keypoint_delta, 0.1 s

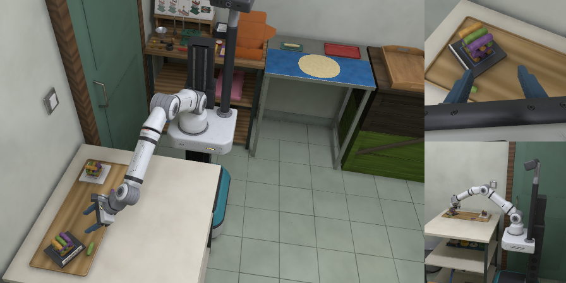R -425 1235 774, -75 65 -12, -28 -15 95, 68. Base. Camera 2180, 3 71 71, 100 -5 0

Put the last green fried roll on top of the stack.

R510529461477489518504496525 B500500500
